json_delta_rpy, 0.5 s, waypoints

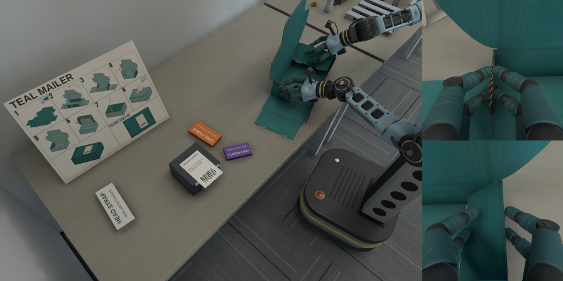R 443 -123 822, 71 8 -70, 7 -100 -4, 36, tips 19 -27 130, 19 25 130, -19 24 130, -19 -42 129. L 450 121 804, 89 6 -44, 5 -100 -4, 0, tips 19 6 131, 19 -6 130, -19 -6 131, -19 6 130. Base. Camera 221 946 1619, 33 -48 -81, -83 -56 -1

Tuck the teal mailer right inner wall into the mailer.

{"right": {"position": {"x": 3.2, "y": 3.3, "z": -5.1}, "rotation": {"roll": 0.6, "pitch": -1.0, "yaw": -0.1}, "thumb": {"thumb_x": 0.0, "thumb_y": 0.2, "thumb_z": 0.0}, "index": {"index_x": 0.0, "index_y": -0.4, "index_z": -0.1}, "middle": {"middle_x": 0.0, "middle_y": -0.4, "middle_z": -0.1}, "ring": {"ring_x": 0.0, "ring_y": 16.6, "ring_z": 0.2}}, "left": {"position": {"x": 1.7, "y": -0.1, "z": -1.5}, "rotation": {"roll": 0.0, "pitch": -0.1, "yaw": 0.0}, "thumb": {"thumb_x": -0.9, "thumb_y": -18.4, "thumb_z": -9.3}, "index": {"index_x": 1.0, "index_y": 33.6, "index_z": -24.9}, "middle": {"middle_x": 0.0, "middle_y": 33.1, "middle_z": -24.1}, "ring": {"ring_x": 1.0, "ring_y": -35.0, "ring_z": -29.0}}}
